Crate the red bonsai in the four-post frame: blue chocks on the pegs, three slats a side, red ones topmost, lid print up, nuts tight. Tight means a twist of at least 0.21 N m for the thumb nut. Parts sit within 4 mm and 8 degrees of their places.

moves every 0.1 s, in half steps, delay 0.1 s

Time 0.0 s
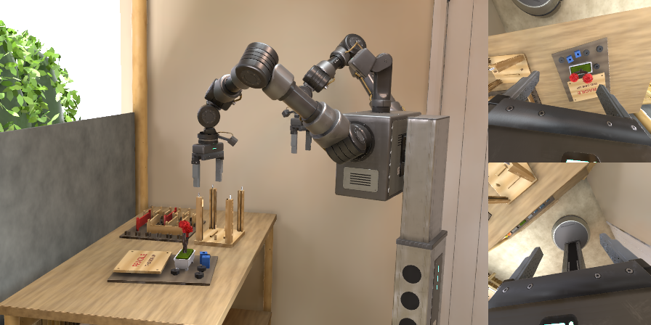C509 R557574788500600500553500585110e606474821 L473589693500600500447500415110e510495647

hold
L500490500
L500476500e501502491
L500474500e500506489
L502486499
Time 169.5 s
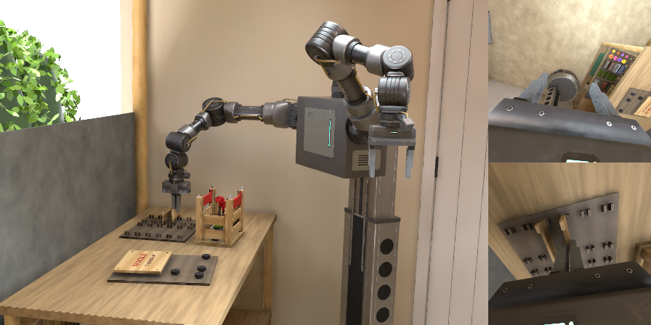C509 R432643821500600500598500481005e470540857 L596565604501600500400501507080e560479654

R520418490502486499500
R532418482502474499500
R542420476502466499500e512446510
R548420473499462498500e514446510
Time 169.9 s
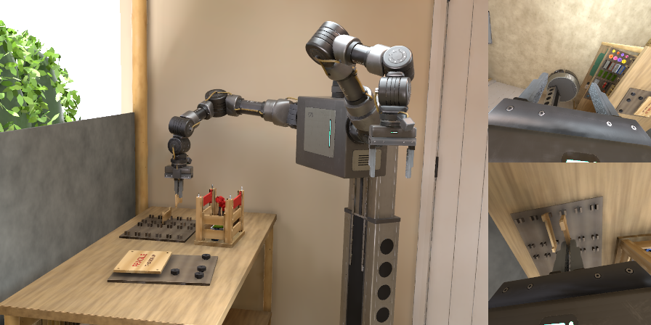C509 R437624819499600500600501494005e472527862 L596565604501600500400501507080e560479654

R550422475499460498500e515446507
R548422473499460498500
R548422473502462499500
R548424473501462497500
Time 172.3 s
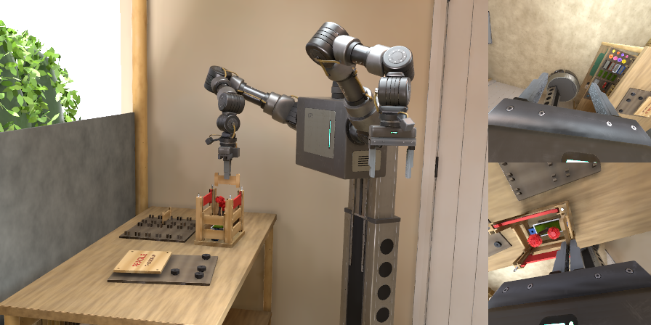C509 R486603791500600500524500597005e473507844 L596565604501600500400501507080e560479655

hold
R500510500499500498500
R498522501501498497500
R499530503
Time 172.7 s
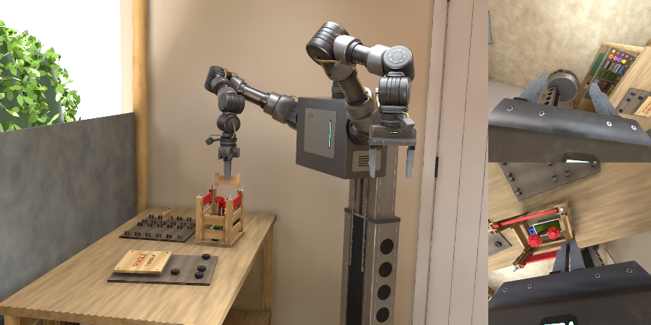C509 R486604791500600500524500597005e472509844 L596565604500600500400500507080e560479655

R500532500
R502542499
R500552500
R501552502
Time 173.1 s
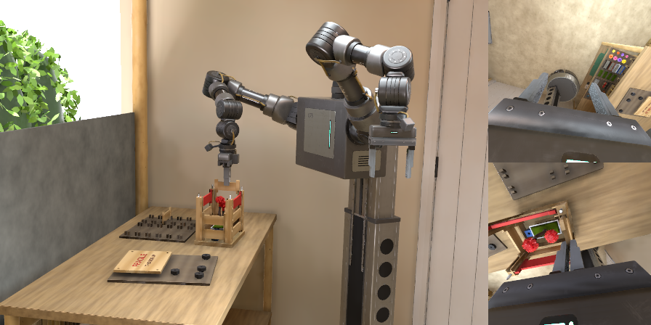C509 R486612791501600501523499597005e469515842 L596565604501600500400500507080e560479655

R500542500
R500526500
hold
hold
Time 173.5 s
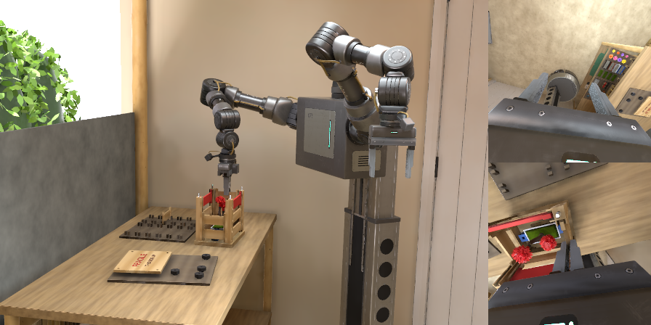C509 R486619791501600501524499597005e468520841 L596565604501600500400501507080e560479655

hold
hold
R498500501500500500511
hold
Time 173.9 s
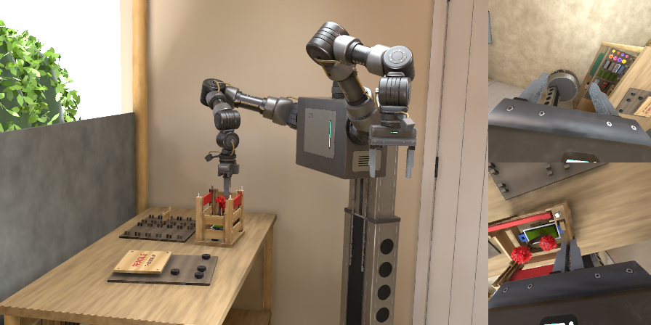C509 R486619791501600501523499597005e468520841 L596565604501600500400501507080e560479655

hold
hold
R499484503500502500500
R495456504500506500500
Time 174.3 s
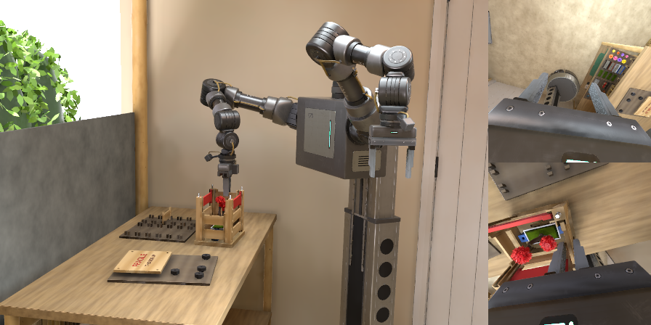C509 R486619791501600501524499597016e468520841 L596565604501600500400501507080e560479655

R480438510500514500500
R462438519500526500500
R448448526500534500500e524466551
R445456529500538500500e522474547
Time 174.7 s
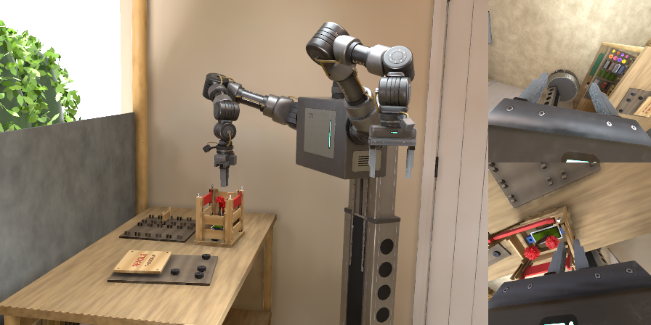C509 R482609793501600501533499594016e471513847 L596565604500600500400500507080e560479655

R442460528500538500500e520480542
R444462528500538500500e518484536
R444462528500538500500
R444464528500538500500
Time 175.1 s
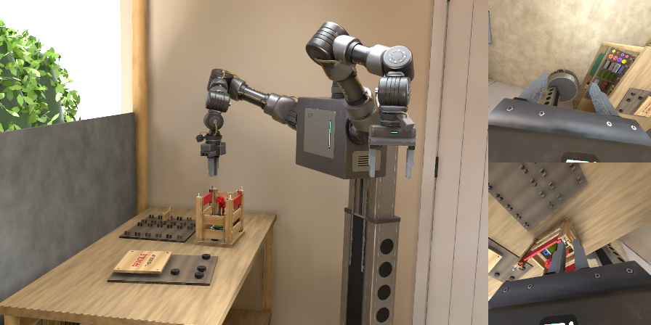C509 R470600799501600500557499582016e475509856 L596565604501600500400501507080e560479655

R443472530501540502500
R442482528501540502500
R442496528500538500500
R444510528500538500500
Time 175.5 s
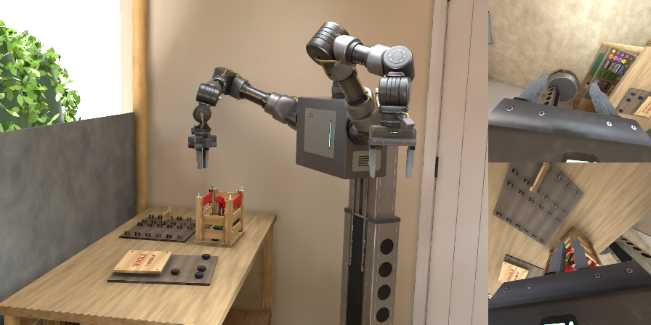C509 R457594805501600500579500561016e478508861 L596565604500600500400500507080e560479655

R445526529501538502500
R444540528501538502500
R442554528501538502500
R442566528501538502500
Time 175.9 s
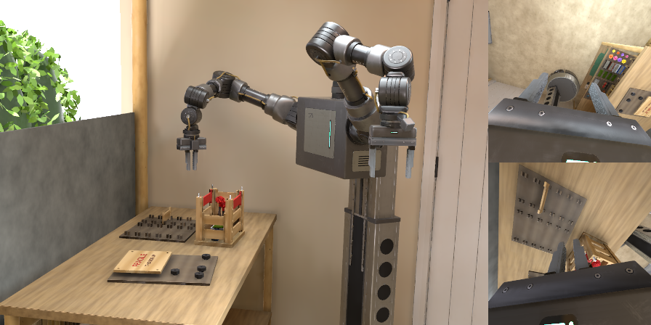C509 R447599810501600500591500541016e476512861 L596565604500600500400500507080e560479655

R442574528500538500500
R444576528500538500500
R444576528501538502500e483544483
R444578528501538502500
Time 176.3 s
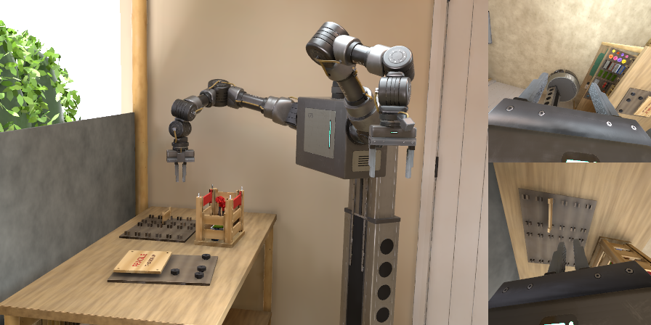C509 R436613816501600500599499515016e473522859 L596565604501600500400500507080e560479655

R446578527499536503500e484564485
R450580525499534503500e485570484
R461574521501526502500
R476564511501516502500
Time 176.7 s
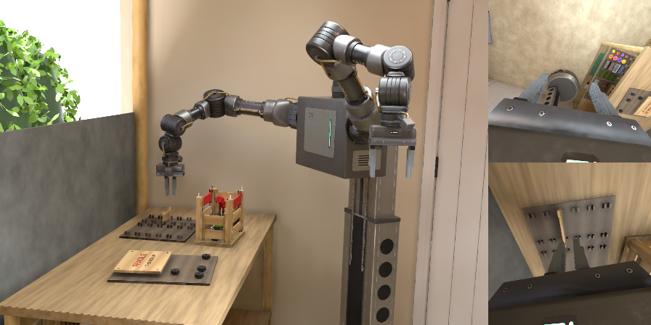C509 R424631822500600500599500486016e469536854 L596565604501600500400500507080e560479655

R492542501
hold
hold
R500498500
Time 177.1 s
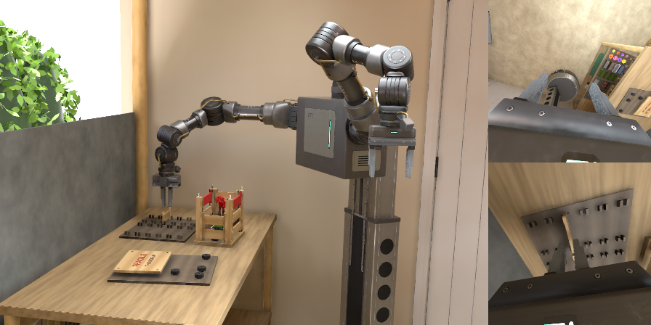C509 R422638823500600500598500482016e468540853 L596565604501600500400501507080e560479655

hold
R500504500
R499522498
R499540498
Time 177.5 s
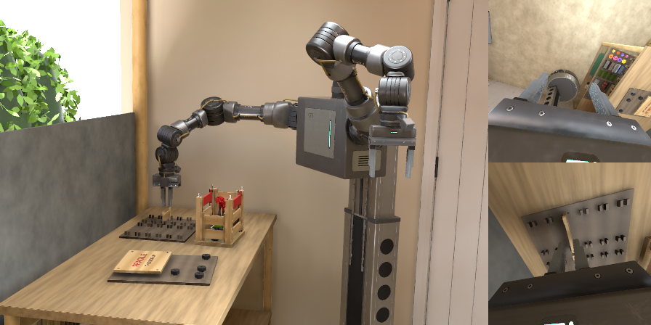C509 R422639823500600500598500482016e468541852 L596565604501600500400501507080e560479655

R500546500
R500542500
R500526500
R500510500500500500500
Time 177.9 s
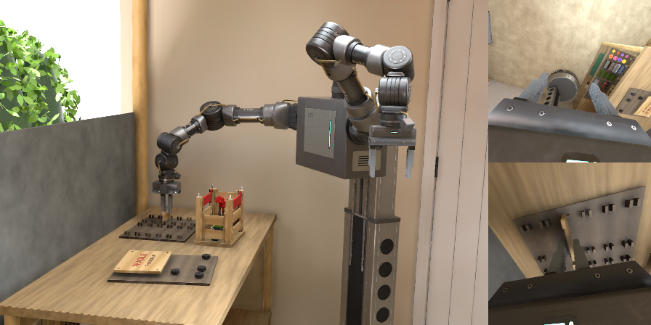C509 R422648823500600500598500482016e467546850 L596565604501600500400501507080e560479655

hold
R502500499500500500484
hold
hold
